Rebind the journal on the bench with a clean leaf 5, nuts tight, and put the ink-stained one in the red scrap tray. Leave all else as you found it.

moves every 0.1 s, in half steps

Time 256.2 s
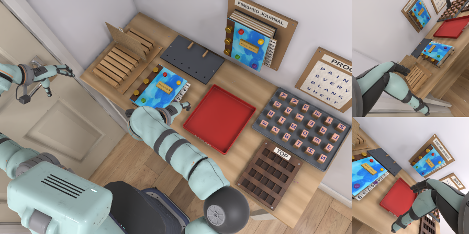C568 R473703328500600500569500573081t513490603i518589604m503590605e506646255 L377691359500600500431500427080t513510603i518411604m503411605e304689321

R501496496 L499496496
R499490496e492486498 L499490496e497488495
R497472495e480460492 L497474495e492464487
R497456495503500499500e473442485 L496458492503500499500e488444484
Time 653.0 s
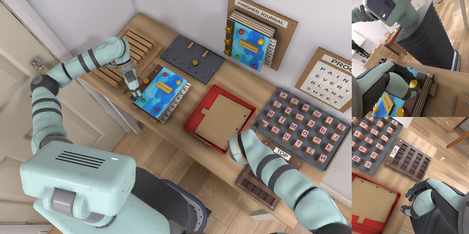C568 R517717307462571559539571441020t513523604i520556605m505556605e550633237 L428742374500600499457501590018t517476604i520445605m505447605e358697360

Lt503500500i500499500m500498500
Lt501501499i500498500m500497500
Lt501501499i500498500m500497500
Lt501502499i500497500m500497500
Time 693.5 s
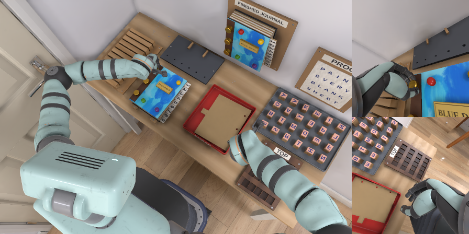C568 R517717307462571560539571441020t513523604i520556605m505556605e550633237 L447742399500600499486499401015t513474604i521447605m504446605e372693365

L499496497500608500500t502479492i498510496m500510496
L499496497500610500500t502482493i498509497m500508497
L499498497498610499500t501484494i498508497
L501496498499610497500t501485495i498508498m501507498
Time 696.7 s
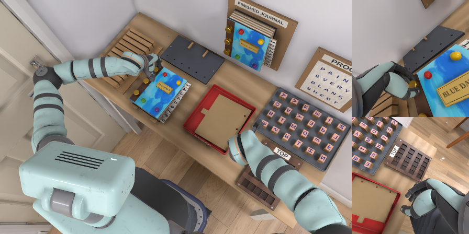C568 R517717307462571560539571441020t513523604i520556605m505556605e550633237 L447742399499600499447499415015t514474604i520446605m505445605e364690363

L499496497500610500500t501477491i498512496m499512495
L500496500500608500500t501476490i498514495m500514494
L500496500499608497500i498514495
L500494500499610497500t501477491i498512496m500512495
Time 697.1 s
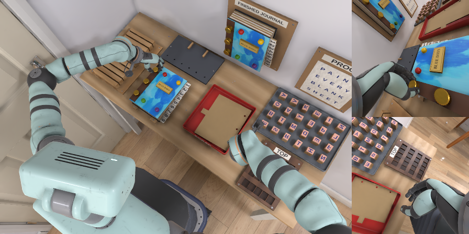C568 R517717307462571560539571441020t513523604i520556605m505556605e550633237 L447742399498600499402498481015t514474604i520447605m505446605e360689362

L502494501499610497500t500479492i498511497m500511496
L503496499499610497500t500481493i498510497m500509496
L503496499499610497500t499483494i498509497m500508497
L503494497500610500500t499486495i498508497m500507497
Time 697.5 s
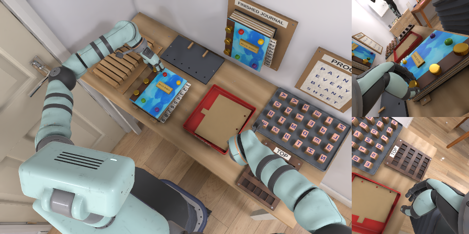C568 R517717307462571560539571441020t513523604i520556605m505556605e550633237 L447742399499600500420500560015t514475604i520447605m505446605e375695365

L503494497500610500500t499487496i499507498m500506498
L503494497500586500500t499493498i500504499m500503499
L503494497500544500500t500499500i501500500m501500500
Lt500501500i500499500m500499500
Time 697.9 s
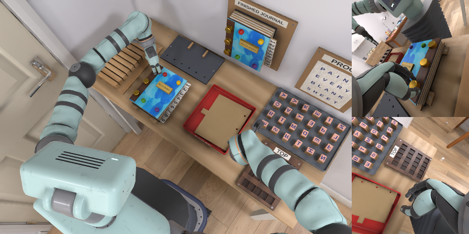C568 R517717307462571560539571441020t513523604i520556605m505556605e550633237 L447742399500600500458500591018t515476604i521446605m505445605e393693367

Li499498500m500498500
L499496496t499501500i499498500m500498500
Lt499502500i500497500m500497500
Lt499503500i500497500
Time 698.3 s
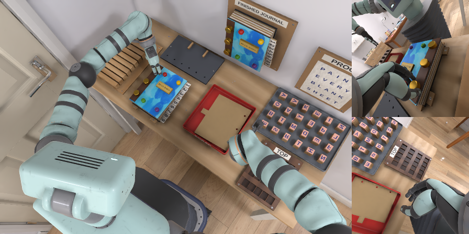C568 R517717307462571560539571441020t513523604i520556605m505556605e550633237 L447742399500600500458500591023t515479605i520443605m505442605e393693367

Lt499502499
L499496497500476500500
L499496497500432500500t499501500
L497498497500400500500
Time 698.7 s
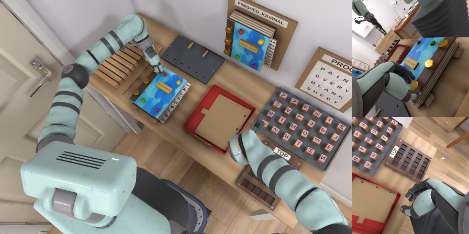C568 R517717307462571560539571441020t513523604i520556605m505556605e550633237 L448742399499600500430499572026t514480604i520441605m505442605e386695367

L497498497501392498500e391500487
L499496497501390498500
L499496497500390500500
L501496498501392498500t499500500
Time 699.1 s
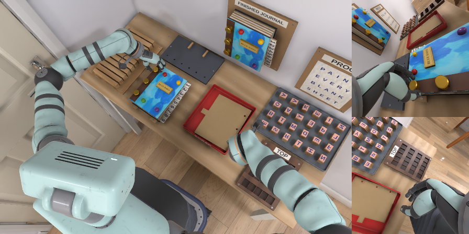C568 R517717307462571560539571441020t513523604i520556605m505556605e550633237 L447742399498600500400498496026t513481604i520441605m505441605e364692363

L501498498501394498500
L499496496501396498500
L501496496501398498500
L501496498501396498500
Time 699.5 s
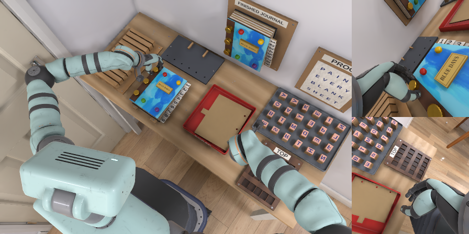C568 R517717307462571560539571441020t513523604i520556605m505556605e550633237 L447742399499600498432498427026t513481604i520441605m505441605e360686362

L500496500503392499500
L500496500502390501500t500496500i500505500m500504500
L500496500501390503500t500495500m500505500
L501494498501424503500i500505500
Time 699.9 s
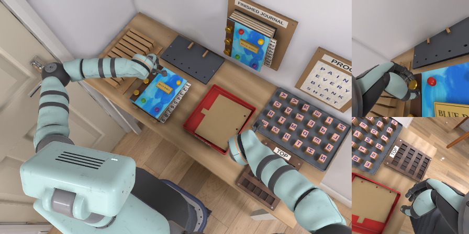C568 R517717307462571560539571441020t513523604i520556605m505556605e550633237 L447742399501600499505499400020t513477604i520445606m505444605e372689366

L501496498502508501500t500498500i500501500m500501500
L499498497500580500500t501491498i499505499m500505498
L495496496500606500500t502480493i498510496m500510495
L497496497500610500500t503473488i498515494m500515493
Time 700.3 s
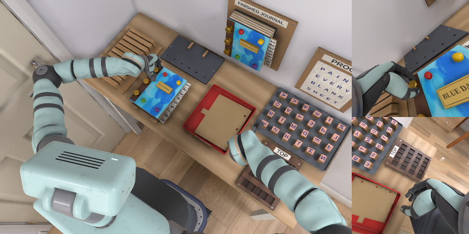C568 R517717307462571560539571441020t513523604i520556605m505556605e550633237 L447742399500600499451499413016t514474604i520446605m505445605e364688364

L499496497500610500500t502476490i498514495m500514494
L500496500500608500500i498515495m500514494
L500496500500606500500t501478491i497514495
L500494500499604497500t501480493i498511497m499511496
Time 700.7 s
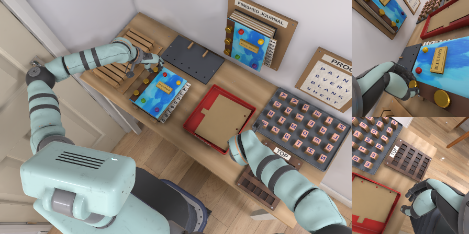C568 R517717307462571560539571441020t513523604i520556605m505556605e550633237 L447742399498600500403498476015t514474604i520447605m506446605e360687362

L502494501499606497500t500483494i498509497m499510496
L503496499499608497500t500485495i498508497m500508497
L503496499499610497500t499488496i498507498m500507498
L503494499498610499500t499490497i499506498m500506498
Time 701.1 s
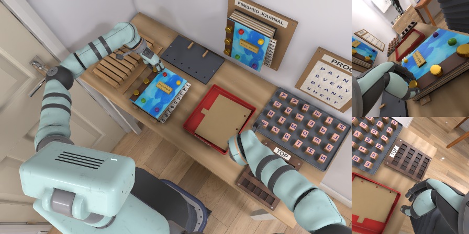C568 R517717307462571560539571441020t513523604i520556605m505556605e550633237 L447742399500600500416500555016t514475604i520446605m505446605e373694365

L501494496500610500500
L501496496500596500500t499493498i499504499m500504498
L503494497499556502500t500498500i499501500m500501500
L501494496501504503500t500501500i500499500m500499500
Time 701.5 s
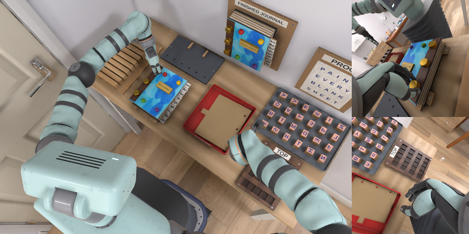C568 R517717307462571560539571441020t513523604i520556605m505556605e550633237 L447742399500600500456500590018t515477605i520446605m505446605e392693367

L499496496502448501500i500499500m500498500
L499496497500408500500t499501500i500498500m500497500e408504494
L499496497500394500500t500501499i500497500m500497500
L499496497500390500500t501502499i500497500m500497500
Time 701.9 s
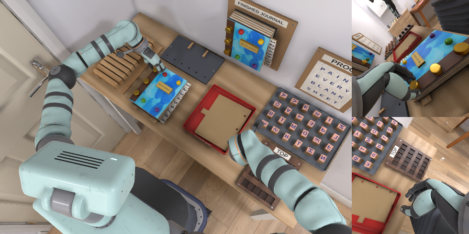C568 R517717307462571560539571441020t513523604i520556605m505556605e550633237 L447742399498600500410498543023t514479604i520443605m505443605e375693366

L499498497501390498500
L499498497501392498500t500501500i500498500
L499496497499394497500t499501501
L501496496499396497500
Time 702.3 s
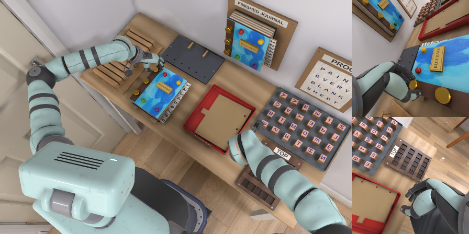C568 R517717307462571560539571441020t513523604i520556605m505556605e550633237 L447742399499600499407499463026t514481604i520441605m505441605e360687362

L502496494500396500500
L501496498500396500500m501500500
L500496500503394499500
L500496500502390501500t499497500i500503500m500503500
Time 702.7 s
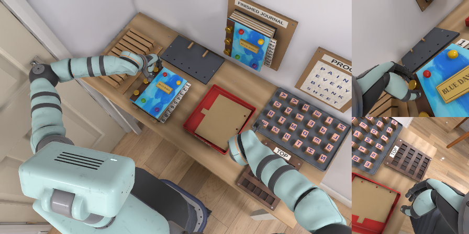C568 R517717307462571560539571441020t513523604i520556605m505556605e550633237 L447742399501600498461499408027t513481605i520441605m506441605e363686364

L500494500502388501500t500494500i500505500m500505500
L500496500503398503500i500505500m500505500
L500496500503438503500t500496499i499502499m500502499
L501496498501478503500t501486495i499506498m500506497
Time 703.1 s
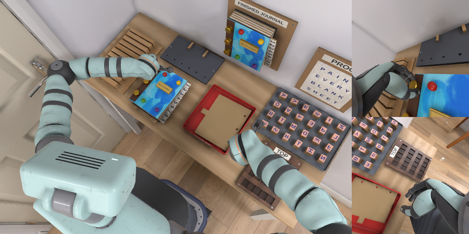C568 R517717307462571559539571441020t513523604i520556605m505556605e550633237 L448742399501600500519500402019t512477605i520445605m505444605e377688367

L499496497t503477491i498510497m499510495
Li499509497
Lt503481493i499510497m499511496
Lt502480493i498511497
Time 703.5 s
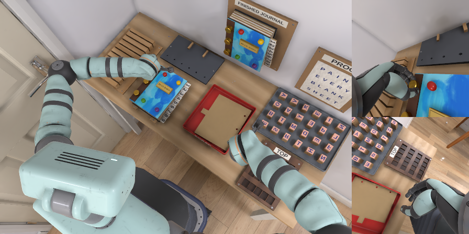C568 R517717307462571560539571441020t513523604i520556605m505556605e550633237 L448742399500600500520500402015t513474604i520446605m504446605e378688367

L498496499500524500500i498510497
L498496499498568499500t502483494i498508498m500508497e444494491
L497496497498598499500t502483494
L497496497500608500500t501485495i499506498m501507497
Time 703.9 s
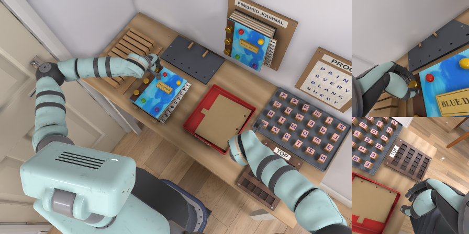C568 R517717307462571560539571441020t513523604i520556605m505556605e550633237 L447742399500600499467499406016t514474604i519446605m504446605e368687365

L499498497500608500500i499508497
L499498497501608498500t500484495
L499496497499606497500m500508497
L500496500498604499500t501482494i499509498m500509497
